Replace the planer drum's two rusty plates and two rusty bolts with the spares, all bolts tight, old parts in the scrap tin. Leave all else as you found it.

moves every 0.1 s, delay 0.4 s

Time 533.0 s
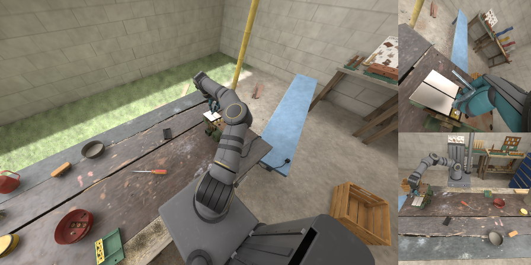C551 R524638406489597477597516520001t513531604i521546606m505544604e534583337 E462552

hold
hold
hold
hold
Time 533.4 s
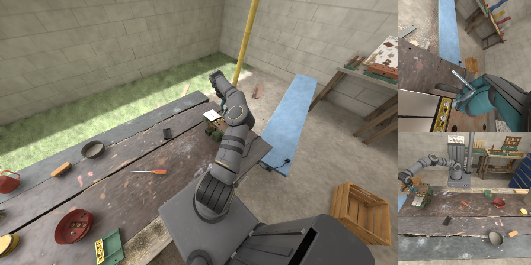C551 R538639404480595475598520496001t513531604i521546606m505544604e537586337 E462552

hold
Ri497489496m501500500
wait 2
R498501501501502497500
R496503501502504494500
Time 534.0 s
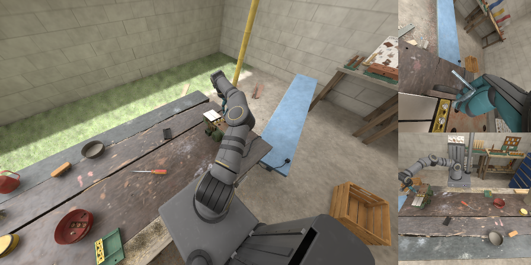C551 R539640404480595475598520495001t513531604i521546606m505544604e537587337 E462552

R494505501503506492500
R494506501504507491500
R495508501503506492500
R496510501502504494500
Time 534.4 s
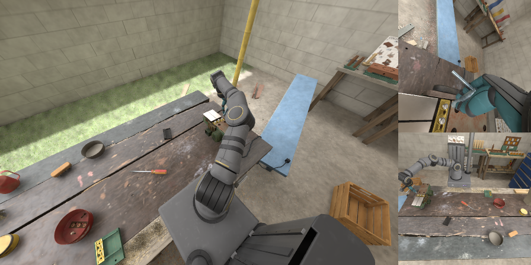C551 R539640404481595475598519495001t513531604i521546606m506544604e537587337 E462552

R498510501
R498508500
R498505499
R497502498
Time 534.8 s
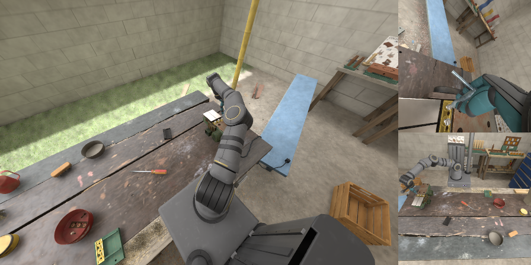C551 R538642404487597480599511489001t513531604i521546606m506544604e535587338 E462552

R496501498t504509497
R495500497501500499500
R494500497505499494500
R493500496509498487500
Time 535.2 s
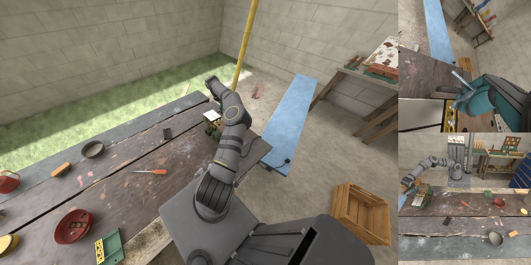C551 R537645404489597480599509488001t513531604i521546606m506544604e535588338 E462552

R492501495512498482500
R492501495513498479500m500501501e498486494
R492502495513498480500
R494502496512498482500
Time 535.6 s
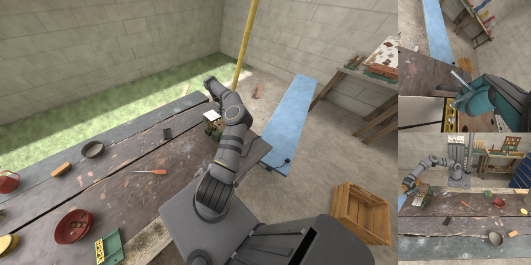C551 R536645404492598482599506488001t514531604i521546606m506544604e535587338 E462552

R496503498507499489500
R499503499503500496500
R502503499503500502500
R503503497506500505500
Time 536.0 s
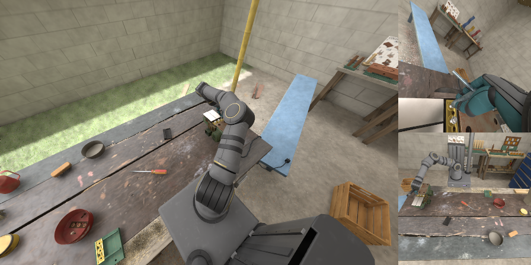C551 R535645403513599496599487490001t514531604i521546606m505544604e534582336 E462552

R504502495508500507500
R504502494509500507500
R502503497505500504500
R500503500500500500500
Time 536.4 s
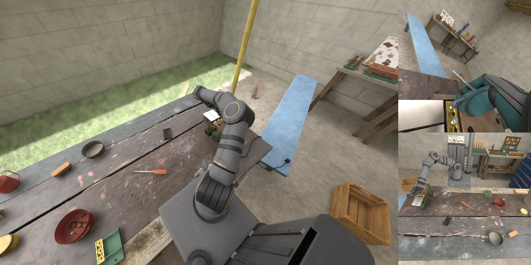C551 R535645402518598502598482490001t514531604i521546606m505544604e534580335 E462552

R498502502497500499500
hold
hold
hold
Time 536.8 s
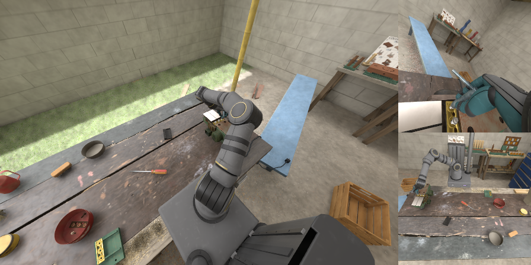C551 R536645401512599510599489489001t514531604i521546606m505544604e538577332 E462552

hold
R501497502497500502500
R503492503495500505500
R505489504491501509500
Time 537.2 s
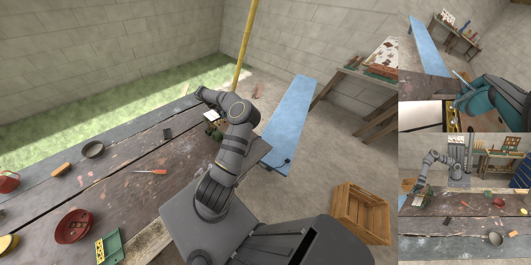C551 R535645402513599507599487489001t514531604i521546606m505544604e537577333 E462552

R507487505487501512500
R508487506485501515500e500515509
R508488507484501515500
R507490506486501513500
R506493505489500511500
